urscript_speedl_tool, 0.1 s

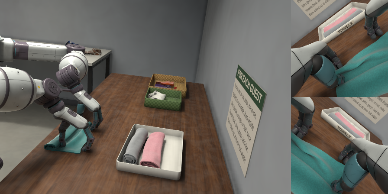R -237 581 993, -3 100 0, 100 3 -2, 72, tips 21 11 153, 30 105 154, 6 101 154. L -220 581 1173, -3 100 0, -99 -3 16, 21, tips 22 -37 153, 30 -79 154, 6 -78 154. Base. Camera 1402, 3 33 94, 100 -9 0

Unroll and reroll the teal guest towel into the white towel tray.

speedl(in_tool([0.000, 0.000, 0.000, 0.00, 0.00, 0.00]), a=5) # right
rq_move(112) # right
set_thumb([0.000, 0.027, -0.002]) # right
set_index([0.001, -0.022, -0.003]) # right
set_middle([0.000, 0.000, 0.000]) # right
speedl(in_tool([0.000, 0.000, 0.000, 0.00, 0.00, 0.00]), a=5) # left
rq_move(208) # left
set_thumb([0.000, 0.000, 0.000]) # left
set_index([0.000, 0.000, 0.000]) # left
set_middle([0.000, 0.000, 0.000]) # left
set_base([0.000, 0.000, 0.00])
